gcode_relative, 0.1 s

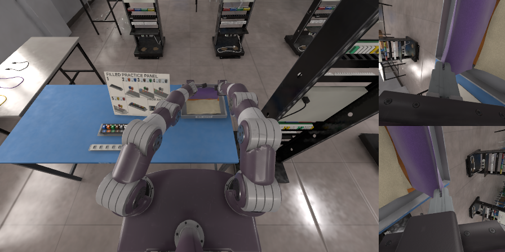R 747 -206 152, 74 0 -68, 68 0 74, 2. L 743 -5 159, 75 1 -66, -66 1 -75, 2. Base. Camera 13 -1 848, 52 0 -86, 0 -100 0

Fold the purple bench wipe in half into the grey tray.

T1 G91 G1 X-2.0 Y-0.3 Z-5.9 A0.0 B0.8 C0.0 S0.7
T2 G91 G1 X-1.4 Y0.0 Z-5.5 A0.0 B0.7 C0.0 S1.7
